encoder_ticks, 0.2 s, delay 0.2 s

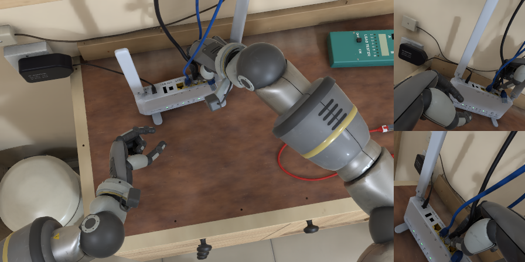R joints 86 47 -61 90 74 -60 12, 717 -175 108, -1 15 -99, 88 47 6, 0, tips 11 33 104, 13 48 106, 5 38 52, -9 36 47, -18 35 43. L joints 66 27 -72 118 -6 -65 139, 612 -79 93, 40 -81 -42, -89 -45 0, 10, tips 12 -24 105, 13 -55 106, 5 -36 62, -8 -34 55, -18 -32 50. Torso joints 194. Camera 366 -114 916, 29 -5 -96, -17 -99 0
3030,2578,1350,3067,2888,1367,2186,0,11,33,104,13,48,106,5,38,52,-9,36,47,-18,35,43,2803,2354,1228,3394,1977,1305,3626,10,12,-24,105,13,-55,106,5,-36,62,-8,-34,55,-18,-32,50,194

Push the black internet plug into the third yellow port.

3030,2580,1351,3065,2892,1365,2181,0,18,66,85,22,13,84,5,37,53,-9,36,47,-18,34,43,2803,2354,1228,3393,1977,1305,3626,10,12,-24,105,13,-56,105,6,-37,62,-8,-34,55,-18,-32,50,194
